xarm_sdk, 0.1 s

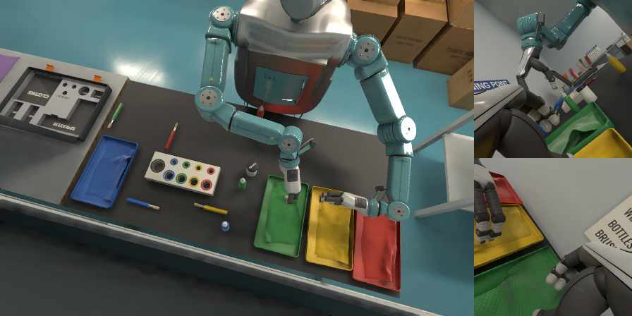R 525 118 140, -1 0 -100, 94 33 -1, 40, tips 15 20 124, 21 74 125, 4 76 125. L 511 281 77, 0 -62 -79, -7 79 -61, 45, tips 15 -17 124, 21 -77 126, 4 -77 125. Base. Camera 805 -18 1003, -38 -8 -92, -24 97 2
right.set_servo_cartesian([525.0, 117.6, 140.5, -179.6, -0.3, 109.5])
right.set_gripper_position(352)
right.move_thumb(15.2, 20.1, 124.1)
right.move_index(21.2, 73.7, 125.2)
right.move_middle(4.3, 76.0, 124.9)
left.set_servo_cartesian([511.3, 281.2, 77.2, -142.0, -2.5, -177.0])
left.set_gripper_position(397)
left.move_thumb(15.2, -17.1, 124.2)
left.move_index(21.1, -76.9, 125.5)
left.move_middle(4.0, -77.0, 125.2)
base.move(0.0, 0.0, 0.0)

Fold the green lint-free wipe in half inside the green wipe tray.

right.set_servo_cartesian([523.1, 139.2, 116.7, -180.0, -0.1, 103.8])
right.set_gripper_position(365)
right.move_thumb(15.2, 18.3, 124.1)
right.move_index(21.2, 75.3, 125.0)
right.move_middle(4.3, 75.6, 124.7)
left.set_servo_cartesian([511.4, 282.8, 77.0, -142.1, -2.5, -177.1])
left.set_gripper_position(399)
left.move_thumb(15.3, -16.8, 124.2)
left.move_index(21.0, -77.2, 125.5)
left.move_middle(4.1, -77.3, 125.2)
base.move(0.0, 0.2, 0.0)
